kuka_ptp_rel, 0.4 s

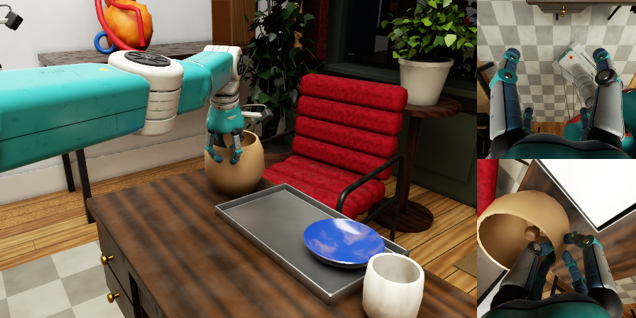R joints 78 41 -56 25 78 -78 -136, 674 -426 111, 21 2 -98, -68 72 -13, 13, tips 0 -7 124, 21 0 123, 0 20 124, -6 0 123. L joints 111 19 -69 75 -73 99 -9, 416 -52 300, 0 0 -100, 0 -100 0, 126, tips 0 73 123, 73 0 123, 0 -73 123, -73 0 123. Torso joints 390. Camera -135 -610 443, 91 18 -38, 19 -98 -1

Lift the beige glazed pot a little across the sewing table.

R: PTP_REL {A1 0.98, A2 0.82, A3 -0.05, A4 1.51, A5 -0.35, A6 -1.95, A7 1.04}
R: GRIP(0.1)
R: SET_thumb({thumb_x 0.0, thumb_y 0.4, thumb_z -0.9})
R: SET_index({index_x -1.0, index_y 0.0, index_z -1.2})
R: SET_middle({middle_x 0.0, middle_y -1.2, middle_z -1.4})
R: SET_ring({ring_x 0.5, ring_y 0.0, ring_z -0.5})
L: PTP_REL {A1 -0.01, A2 0.23, A3 0.07, A4 0.50, A5 0.04, A6 -0.05, A7 0.29}
